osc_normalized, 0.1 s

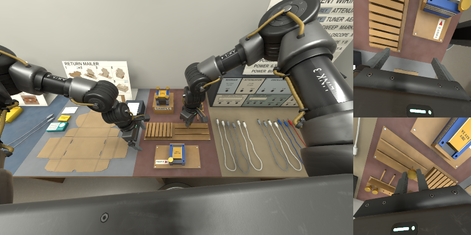R 468 -101 136, 1 0 -100, -68 74 0, 24. L 404 151 123, -2 -21 -98, -100 8 0, 110. Base. Head -4 54. Camera 123 -5 669, 58 -5 -81, -8 -100 0

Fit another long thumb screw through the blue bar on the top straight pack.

[-0.114, 0.028, 0.003, -0.007, -0.002, 0.342, 0.77, 0.000, 0.000, 0.000, 0.000, 0.000, 0.000, -1.00, 0.000, 0.000, 0.000, 0.000, 0.000]
